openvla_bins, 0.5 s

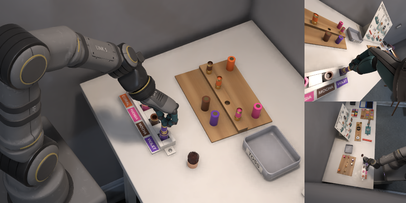R 30 47 1241, 0 59 81, 92 33 -24, 0, tips 12 38 103, 20 42 106, 6 43 104. Base. Camera 1107, 1 -60 -80

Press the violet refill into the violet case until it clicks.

131 117 115 128 128 128 0 128 123 130 129 132 129 128 131 129 128 128 128
